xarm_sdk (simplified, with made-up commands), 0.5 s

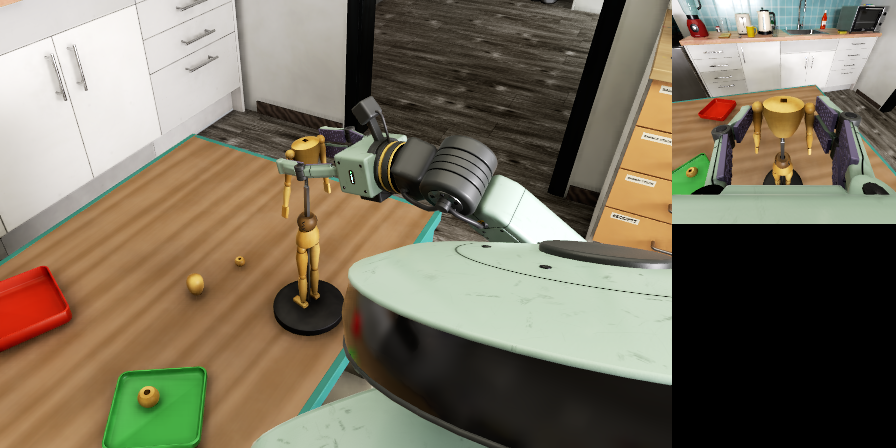R 670 0 318, 84 47 -29, 49 -87 0, 77. Base. Camera 2 191 741, 74 -26 -62, -32 -95 1
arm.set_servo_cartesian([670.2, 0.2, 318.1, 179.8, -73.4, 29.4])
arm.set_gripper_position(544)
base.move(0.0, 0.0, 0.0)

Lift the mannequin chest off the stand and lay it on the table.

arm.set_servo_cartesian([733.3, 51.3, 338.2, 176.1, -73.9, 32.2])
arm.set_gripper_position(475)
base.move(0.1, -0.1, 0.0)
